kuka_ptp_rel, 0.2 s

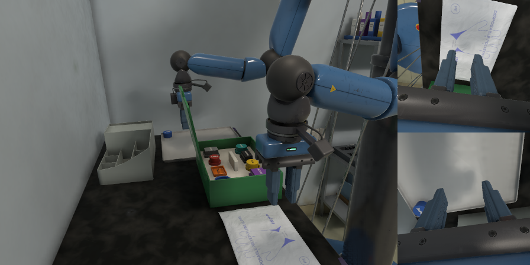R joints 8 10 91 0 -101 -7, 492 -272 99, 0 0 -100, 1 100 0, 55. L joints 13 -9 116 0 -107 -104, 367 282 122, 0 0 -100, 100 -2 0, 26. Torso joints 744. Base. Camera 581 717 432, -13 -93 -35, -99 16 -5

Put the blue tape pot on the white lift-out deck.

R: PTP_REL {A1 4.75, A2 4.63, A3 -6.60, A4 0.00, A5 1.99, A6 -4.75}
